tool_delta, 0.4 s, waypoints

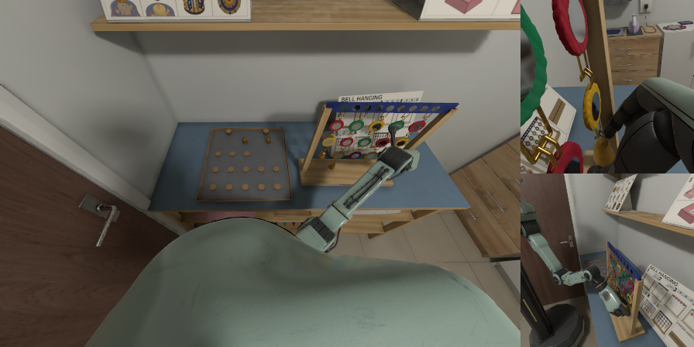R 563 589 474, 11 75 65, 99 0 -16, 26, tips 19 23 148, 20 84 149, 8 52 85, -13 49 77. Base. Camera 1549, 0 84 54, 100 0 0

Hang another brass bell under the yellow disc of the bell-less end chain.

R493502494500500500503t500501500i499508500m500501503r500500502 B500500500
